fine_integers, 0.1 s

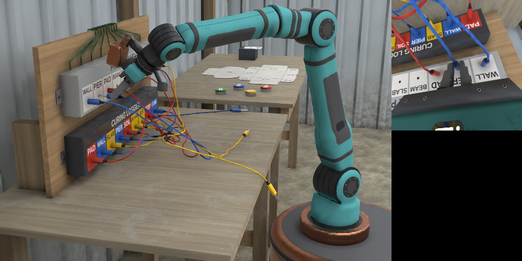R 817 323 254, 69 -20 -70, 28 96 1, 14. Camera 594 1914 637, -1 -95 -30, -100 1 -1
81722,32273,25396,3387,23237,-1349,1427

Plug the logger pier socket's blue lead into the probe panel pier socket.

82381,32120,25424,3388,23228,-1350,675
